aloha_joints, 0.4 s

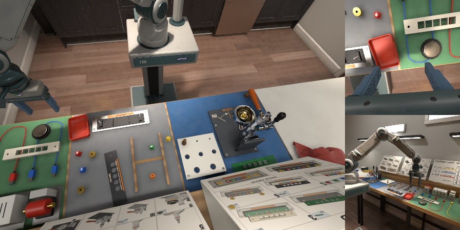R joints 47 41 -6 88 10 50 -57, 437 -445 168, 8 1 -100, -2 -100 -1, 80. Torso joints 566. Base. Camera 826 -71 707, -48 14 -87, 18 98 6
[0.829, 0.708, -0.096, 1.536, 0.172, 0.864, -0.988, 0.73, 0.566, 0.000, 0.000, 0.000]

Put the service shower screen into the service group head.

[0.920, 0.870, -0.074, 1.389, 0.171, 0.845, -1.100, 0.73, 0.566, 0.000, 0.000, 0.000]
